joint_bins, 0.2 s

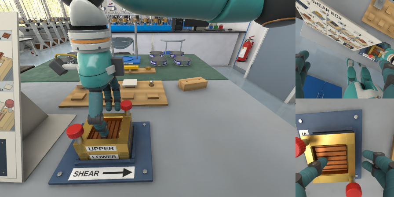R joints 73 35 -64 98 73 -94 99, 426 -50 67, 0 0 -100, 91 -41 0, 66, tips 0 -42 146, 12 41 147, -12 41 147. L joints 113 56 -67 70 -74 114 -46, 504 206 425, 0 0 -100, 0 -100 0, 126, tips 0 75 145, 12 -74 147, -12 -74 147. Torso joints 482. Base. Head -25 33. Camera 189 -38 258, 76 -35 -54, -42 -91 0

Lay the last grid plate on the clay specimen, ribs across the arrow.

131 129 131 131 131 124 130 135 128 128 128 128 128 128 128 128 128 128 128 128 128 128 128 128 255 128 128 128 128 128 128 128 128 128 128 128 128 128 128 128
